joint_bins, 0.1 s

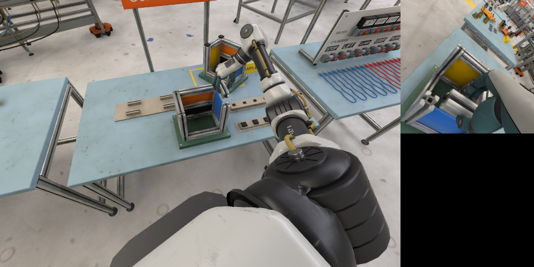R joints 36 49 72 82 -102 -71, 475 -466 278, 5 3 -100, 36 93 5, 22, tips 15 26 124, 24 63 125, 6 63 125, -10 43 56, -22 42 51. Torso joints 455. Base. Head -35 55. Camera 52 -48 766, 47 -33 -82, -57 -82 0

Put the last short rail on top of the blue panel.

128 127 127 127 129 127 18 128 128 128 128 128 128 128 128 128 128 128 128 128 128 128 128 128 128 128 128 128
